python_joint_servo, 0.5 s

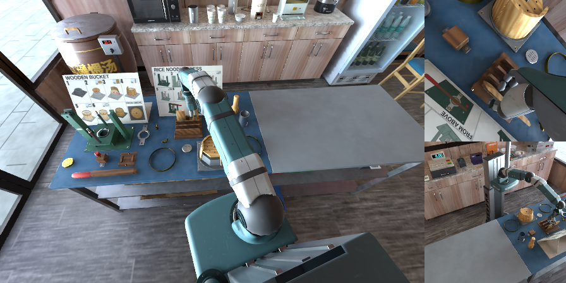R joints -3 68 47 65 -162, 755 10 116, 58 -15 -80, -77 20 -60, 11, tips 18 53 119, 23 78 97, 4 80 102. Torso joints 654. Base. Head -19 56. Camera 7 149 835, 53 -19 -83, -33 -94 0
arm.servo_j([-0.050, 1.194, 0.815, 1.130, -2.834])
arm.gripper.move(0.011)
arm.move_thumb(0.018, 0.053, 0.119)
arm.move_index(0.023, 0.078, 0.097)
arm.move_middle(0.004, 0.080, 0.102)
torso.move(0.654)
base.move(0.000, 0.000, 0.000)
head.move(-0.337, 0.970)

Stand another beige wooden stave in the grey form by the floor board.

arm.servo_j([-0.049, 1.224, 0.812, 1.103, -2.834])
arm.gripper.move(0.009)
arm.move_thumb(0.019, 0.057, 0.116)
head.move(-0.336, 0.971)
